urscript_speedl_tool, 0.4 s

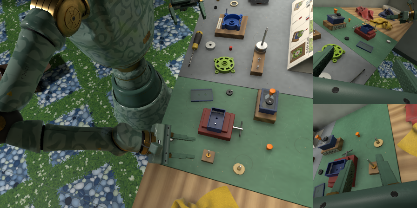R -3 667 247, 89 45 0, -14 27 -95, 40. L 38 637 789, 19 23 -95, -97 -10 -21, 110. Base. Camera 798, -13 84 52, 99 16 0

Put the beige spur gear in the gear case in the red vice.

speedl(in_tool([0.021, 0.017, 0.070, -0.09, -0.15, 0.00]), a=5) # right
rq_move(161) # right
speedl(in_tool([0.000, 0.000, 0.000, 0.00, 0.00, 0.00]), a=5) # left
rq_move(0) # left
set_base([0.000, 0.000, 0.000])
